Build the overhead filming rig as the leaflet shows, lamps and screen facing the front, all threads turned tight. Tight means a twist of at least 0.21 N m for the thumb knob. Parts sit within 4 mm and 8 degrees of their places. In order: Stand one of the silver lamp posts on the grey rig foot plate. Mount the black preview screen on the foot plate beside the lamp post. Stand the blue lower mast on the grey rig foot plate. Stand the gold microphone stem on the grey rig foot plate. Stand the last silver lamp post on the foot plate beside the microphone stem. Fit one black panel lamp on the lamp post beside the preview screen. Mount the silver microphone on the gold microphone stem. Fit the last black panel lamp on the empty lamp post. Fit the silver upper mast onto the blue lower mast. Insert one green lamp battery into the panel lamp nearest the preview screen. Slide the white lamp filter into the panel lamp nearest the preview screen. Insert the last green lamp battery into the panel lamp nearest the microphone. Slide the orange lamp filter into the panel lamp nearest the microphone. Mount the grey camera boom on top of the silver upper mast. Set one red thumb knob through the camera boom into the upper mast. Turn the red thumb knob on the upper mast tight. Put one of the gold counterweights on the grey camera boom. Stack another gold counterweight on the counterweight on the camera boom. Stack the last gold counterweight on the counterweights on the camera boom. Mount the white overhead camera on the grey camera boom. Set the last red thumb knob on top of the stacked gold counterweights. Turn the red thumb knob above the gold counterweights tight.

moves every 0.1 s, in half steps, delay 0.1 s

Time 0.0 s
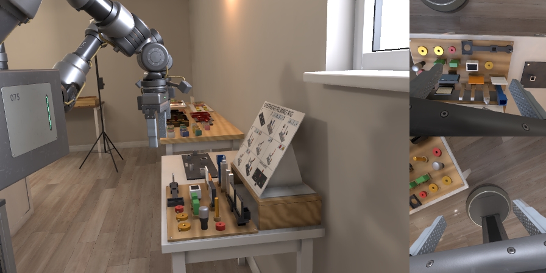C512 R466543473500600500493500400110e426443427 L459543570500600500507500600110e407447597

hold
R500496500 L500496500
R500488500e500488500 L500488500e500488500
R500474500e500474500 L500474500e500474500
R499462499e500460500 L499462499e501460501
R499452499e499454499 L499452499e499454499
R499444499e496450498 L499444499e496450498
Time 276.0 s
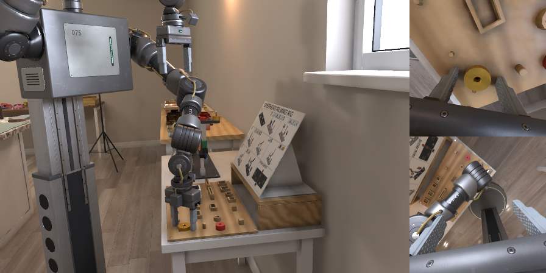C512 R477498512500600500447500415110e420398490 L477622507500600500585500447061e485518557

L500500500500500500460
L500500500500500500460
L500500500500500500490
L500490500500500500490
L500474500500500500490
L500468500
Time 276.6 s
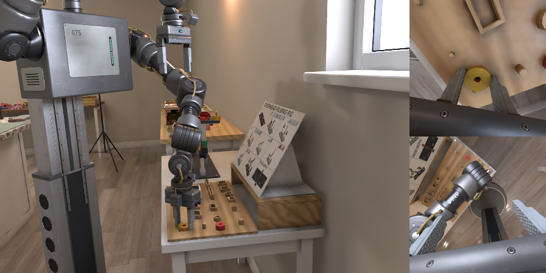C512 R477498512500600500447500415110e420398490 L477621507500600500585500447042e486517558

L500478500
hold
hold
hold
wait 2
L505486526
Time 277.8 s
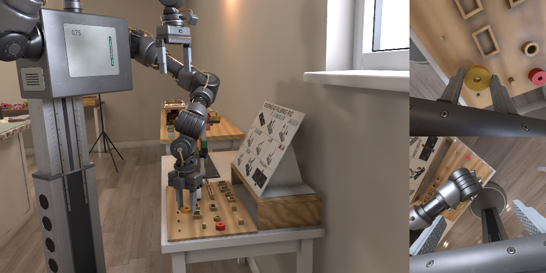C512 R477498512500600500447500415110e420398490 L480610524500600499585500447042e502513577

L520448614
L520448614e548462603
L521448612e546446595
L520448614e542436593
L520450614e533442601
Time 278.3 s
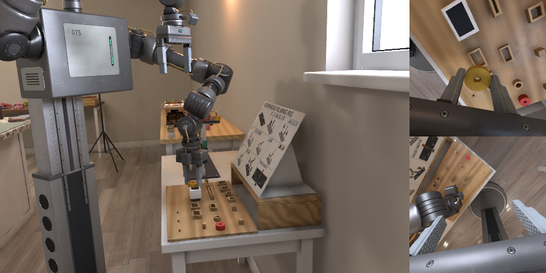C512 R477498512500600500447500415110e420398490 L485597551500600499585500447042e514502602

L520450614e523450614
L521450615e513454621
L521452615501500501500e504452626
L523452614
L523452614
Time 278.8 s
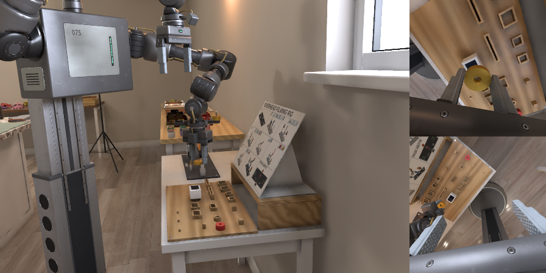C512 R477498512500600500447500415110e420398490 L490585579499600500585500447042e516490631

L523450611
L523452614
L523452614
L523452614
L524452612
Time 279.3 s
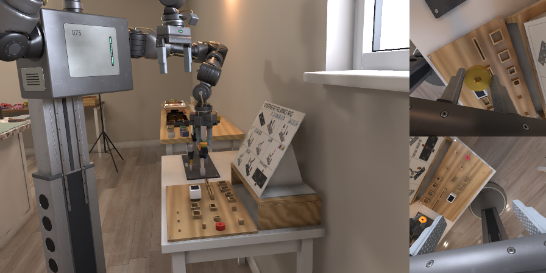C512 R477498512500600500447500415110e420398490 L495573607499600500585501447042e505479664

L523452614501498501500
L523454614
L523456614
L524456615500500500500
L523458617
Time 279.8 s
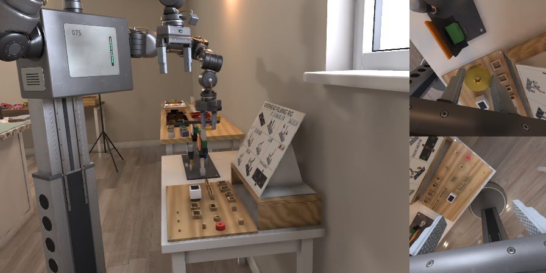C512 R477498512500600500447500415110e420398490 L501562635498600500585501447042e481471689

L521460615
Re500500500 L520462616e418476545
Re500500500 L521464618e430466534
L520466619501500501500e443454524
L518470621e456446514
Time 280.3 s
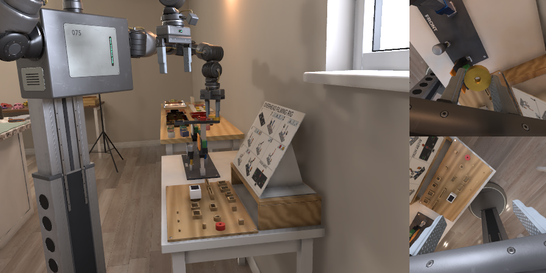C512 R477498512500600500447500415110e420398490 L506553663498600499585501448042e462464700

L517474619e466442508
L517480619e480442500
L516488612e487458498
L512502588
L508514558
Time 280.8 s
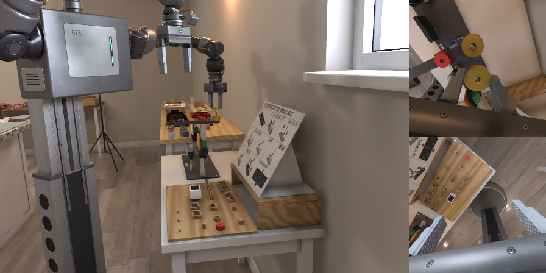C512 R477498512500600500447500415110e420398490 L510548692497600499585502448042e457453701

L503516530
hold
hold
hold
hold
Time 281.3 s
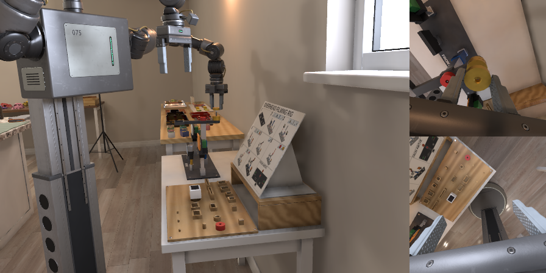C512 R477498512500600500447500415110e420398490 L510550697497600500585502447042e458453700

hold
hold
L499502499
L497504497
L497506497
L499508499
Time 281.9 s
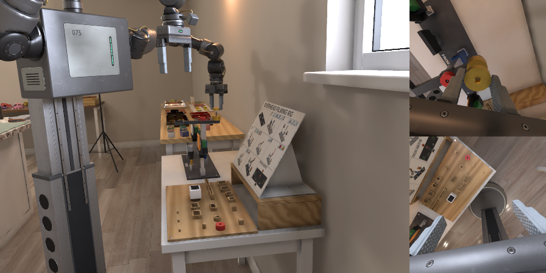C512 R477498512500600500447500415110e420398490 L510551697497600500585502448042e458453701

L499510499
L497512500
L499512501
L500512500
L499512499
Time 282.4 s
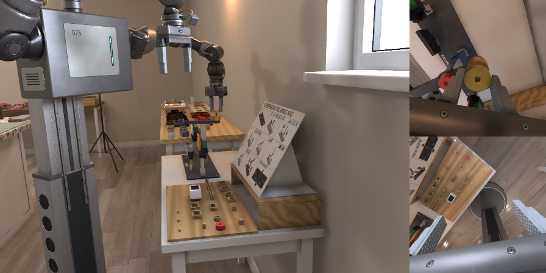C512 R477498512500600500447500415110e420398490 L510554697497600500585502448042e459454700

L499510499
L499510499
L500510500
L499512499
L499512499
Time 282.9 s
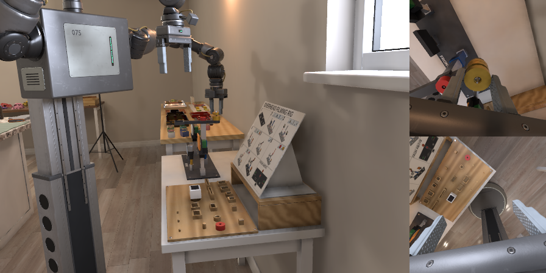C512 R477498512500600500447500415110e420398490 L510557697497600500585502448042e459455700

hold
hold
hold
L500500500499500501520
hold
hold
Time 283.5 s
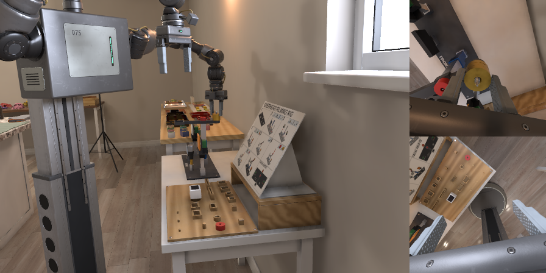C512 R477498512500600500447500415110e420398490 L510558697497600499585502448042e460456700

hold
hold
hold
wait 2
L499486496
L497464489
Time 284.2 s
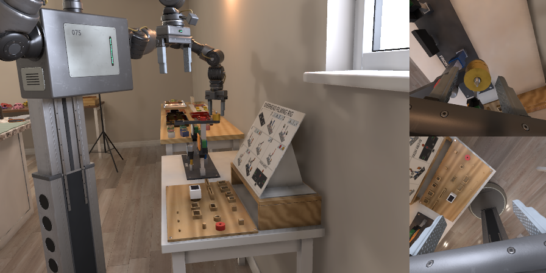C512 R477498512500600500447500415110e420398490 L510558697497600499585502448062e460456700

L490454463500498500500
L479466426500494500500
L471486397500488500500
L470506385501486499500e510518499
L473518385500486500500
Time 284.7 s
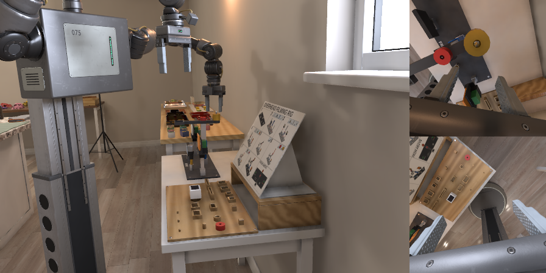C512 R477498512500600500447500415110e420398490 L505552679497600500588502453062e458454701

L475526383500486500500
L476532388500484500500
L477534386500482500500
L479536385500482500500
L482538385500482500500
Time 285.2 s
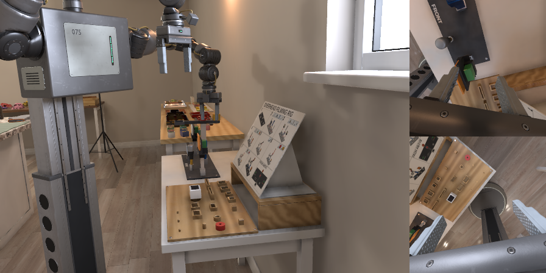C512 R477498512500600500447500415110e420398490 L500559652498600500594502465062e471463696

L482540388500480500500
L483542389499480499500
L483544389499480499500
L482548391500482500500
L482550391500482500500
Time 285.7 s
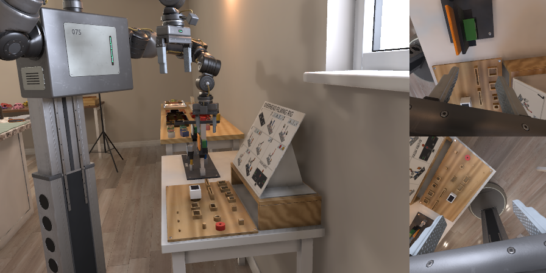C512 R477498512500600500447500415110e420398490 L496570625499600500598501481062e491480680

L480552392500482500500e575570399
L479554393500480500500e572556390
L480556398500482500500e568540380
L480560400500482500500e557538380
L478564402501482499500
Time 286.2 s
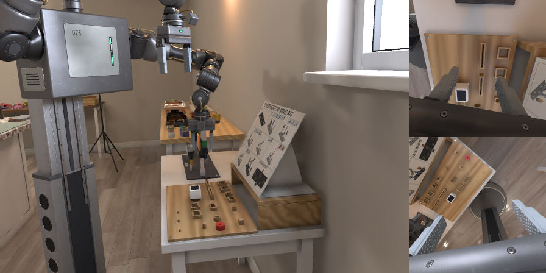C512 R477498512500600500447500415110e420398490 L491584599499600500600501496062e508493653

L477566403501484499500
L476568405499484499500
L477566409499486499500
L477566412499486499500
L481556425500490500500
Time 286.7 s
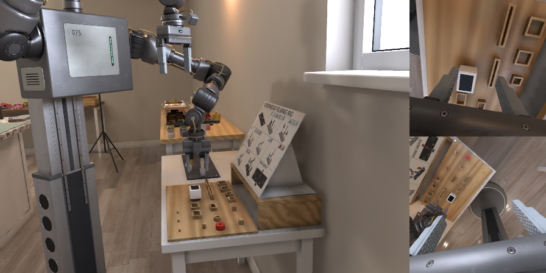C512 R477498512500600500447500415110e420398490 L486600576500600500600500509062e511509627

L485544440500492500500
L490528463
hold
hold
hold
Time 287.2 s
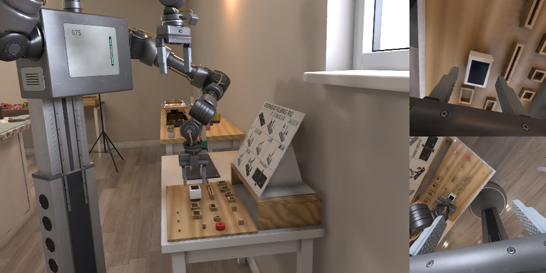C512 R477498512500600500447500415110e420398490 L484607568500600500599500513062e509515618

hold
hold
hold
L499518499500498500500
L499536499
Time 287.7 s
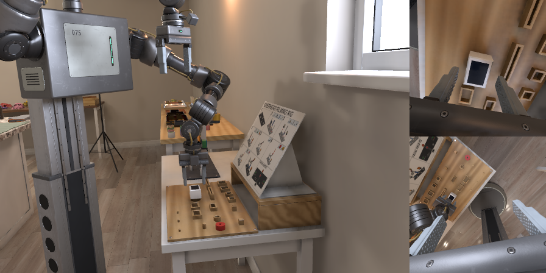C512 R477498512500600500447500415110e420398490 L484608568500600500599500513062e508515619

L500544500
L501536499e493514496
L500522500
hold
L501500499
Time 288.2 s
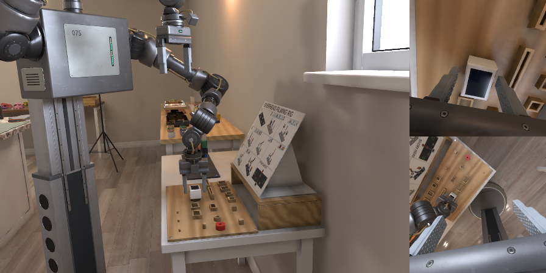C512 R477498512500600500447500415110e420398490 L484615568500600500599500513062e507518618

L500500500
hold
L500500500500500500460
L500500500500500500460
L500500500500500500460
L500500500500500500460
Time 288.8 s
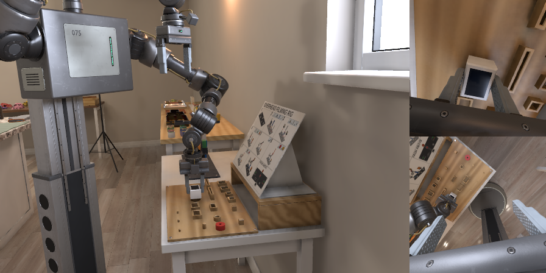C512 R477498512500600500447500415110e420398490 L484615568500600500599500513042e507518618

L500500500500500500490
L500500500500500500490
L500488500500500500490
L500468500
L500462500
L499474499
